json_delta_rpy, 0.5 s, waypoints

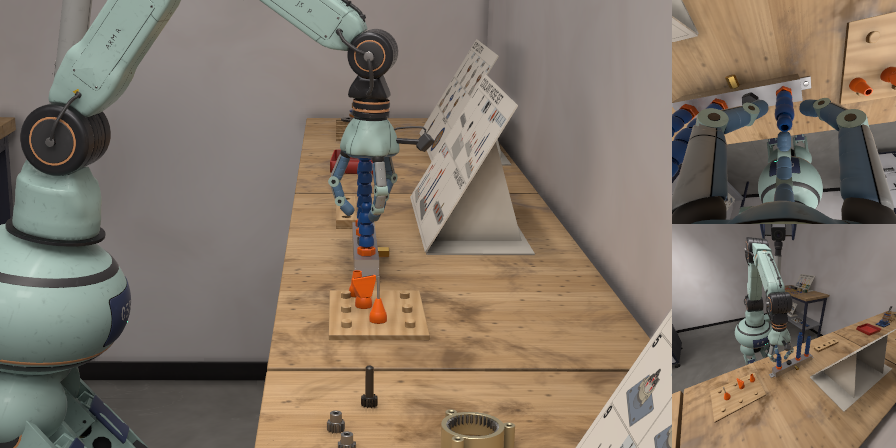R 468 -81 972, -3 0 -100, -66 -75 2, 42, tips 0 -29 146, 25 15 146, -25 15 146. Base. Camera 405 -1854 1410, 1 97 -25, 100 -1 0

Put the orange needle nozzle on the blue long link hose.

{"arm": {"position": {"x": 2.3, "y": -53.2, "z": 40.6}, "rotation": {"roll": 0.0, "pitch": -1.2, "yaw": 0.0}, "thumb": {"thumb_x": 0.0, "thumb_y": -0.1, "thumb_z": -0.4}, "index": {"index_x": 0.9, "index_y": 0.7, "index_z": 0.0}, "middle": {"middle_x": 0.0, "middle_y": 0.2, "middle_z": -0.1}}, "base": {"forward": 0.0, "left": 0.1, "turn_left": 0.0}}
